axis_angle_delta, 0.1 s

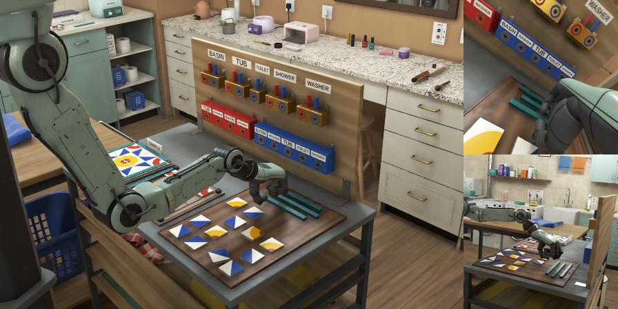R 693 -196 39, 19 -6 -98, 88 -43 20, 7, tips 23 37 128, 24 74 130, 8 53 89, -13 48 79. Base. Camera -563 -786 893, 78 44 -45, 48 -88 -4

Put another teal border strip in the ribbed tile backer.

position: 1.2 -2.0 -1.1; rotation: -0.49 -0.80 -0.35 1.3; gripper: 0.7; thumb: 0.0 0.0 0.0; index: -0.1 0.2 0.0; middle: 0.0 0.0 0.0; ring: 0.0 0.0 0.0
base: 0.0 0.0 0.0
